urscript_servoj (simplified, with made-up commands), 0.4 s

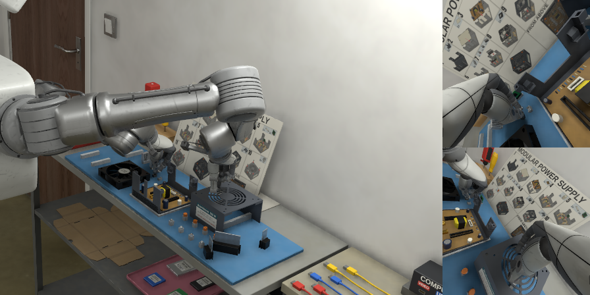R joints 95 59 -114 96 -107 23 -136, 643 -173 111, 0 0 -100, 87 49 0, 9, tips 17 33 123, 18 69 123, 7 47 80, -11 43 71. L joints 54 35 -73 105 19 -93 73, 652 116 51, 4 31 -95, -100 2 -4, 0, tips 17 -42 135, 17 -60 136, 7 -48 69, -11 -46 61. Torso joints 781. Base. Camera -435 -1270 922, 64 65 -41, 74 -67 9
right: servoj([1.6643, 1.0214, -1.9942, 1.6827, -1.8666, 0.3960, -2.3724])
right: rq_move(234)
right: set_thumb([0.017, 0.033, 0.123])
right: set_index([0.018, 0.069, 0.123])
right: set_middle([0.007, 0.047, 0.080])
right: set_ring([-0.011, 0.043, 0.071])
left: servoj([0.9404, 0.6062, -1.2827, 1.8370, 0.3251, -1.6184, 1.2817])
left: rq_move(255)
left: set_thumb([0.017, -0.042, 0.135])
left: set_index([0.017, -0.060, 0.136])
left: set_middle([0.007, -0.048, 0.069])
left: set_ring([-0.011, -0.046, 0.061])
set_torso([0.781])
set_base([0.000, 0.000, 0.0000])

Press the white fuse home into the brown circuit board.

right: servoj([1.6637, 1.0211, -1.9941, 1.6827, -1.8679, 0.3960, -2.3713])
right: set_thumb([0.017, 0.033, 0.122])
right: set_index([0.018, 0.068, 0.124])
right: set_middle([0.007, 0.047, 0.081])
left: servoj([0.9538, 0.6124, -1.2751, 1.8543, 0.3422, -1.6366, 1.2795])
left: set_thumb([0.018, -0.049, 0.133])
left: set_index([0.018, -0.053, 0.134])
left: set_middle([0.007, -0.048, 0.070])
left: set_ring([-0.011, -0.046, 0.062])
set_base([0.000, 0.000, 0.0001])
